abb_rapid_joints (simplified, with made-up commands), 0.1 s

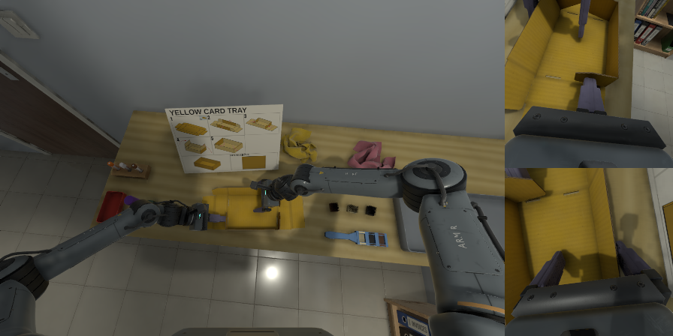R joints 68 26 -120 90 -25 -7 -124, 402 -21 801, 3 47 -88, 100 1 4, 94. L joints 23 53 -69 98 -34 8 -161, 315 122 812, 0 -77 -64, -100 -1 0, 0. Torso joints 521. Base. Head 0 69. Camera 216 0 1628, 36 0 -93, 0 -100 0
T_ROB_R: MoveAbsJ [68.2,25.5,-119.7,90.0,-24.8,-6.7,-124.2], v10, fine, tool0;
T_ROB_R: g_MoveTo 93.7;
T_ROB_L: MoveAbsJ [22.6,53.0,-69.4,97.8,-34.3,8.4,-161.1], v10, fine, tool0;
T_ROB_L: g_MoveTo 0.0;
Set_torso [520.9];
Set_base [0.0,0.0,0.0];
Set_head [0.0,68.8];

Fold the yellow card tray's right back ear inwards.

T_ROB_R: MoveAbsJ [67.9,25.6,-120.0,90.1,-24.2,-7.8,-124.7], v30, fine, tool0;
T_ROB_R: g_MoveTo 93.5;
T_ROB_L: MoveAbsJ [23.5,48.6,-70.0,97.2,-34.3,4.6,-159.9], v300, fine, tool0;
T_ROB_L: g_MoveTo 0.1;
Set_base [0.0,0.1,0.0];
